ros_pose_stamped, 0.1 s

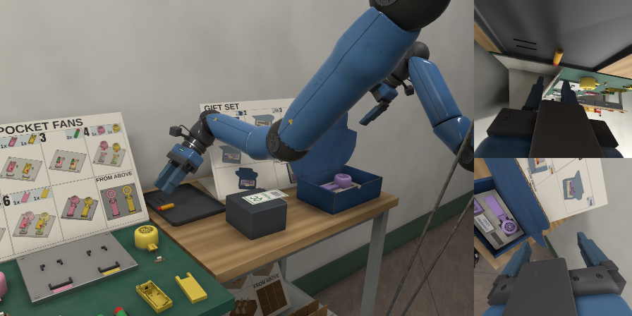R 586 -101 252, 54 34 -77, 83 -4 56, 94. L 559 521 74, -23 67 -70, -94 -33 0, 37. Base. Camera -407 651 468, 90 -32 -31, -33 -94 2
right_pose: {position: {x: 0.5861, y: -0.1007, z: 0.2523}, orientation: {x: 0.643, y: 0.687, z: 0.329, w: 0.084}}
right_gripper: {position: 0.0940}
left_pose: {position: {x: 0.5590, y: 0.5205, z: 0.0742}, orientation: {x: -0.752, y: 0.535, z: 0.314, w: 0.224}}
left_gripper: {position: 0.0367}
base: {forward: 0.0000, left: 0.0000, turn_left: 0.000}

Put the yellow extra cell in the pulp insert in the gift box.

right_pose: {position: {x: 0.5858, y: -0.1007, z: 0.2527}, orientation: {x: 0.643, y: 0.687, z: 0.329, w: 0.084}}
left_pose: {position: {x: 0.5580, y: 0.5208, z: 0.0619}, orientation: {x: -0.764, y: 0.540, z: 0.289, w: 0.202}}
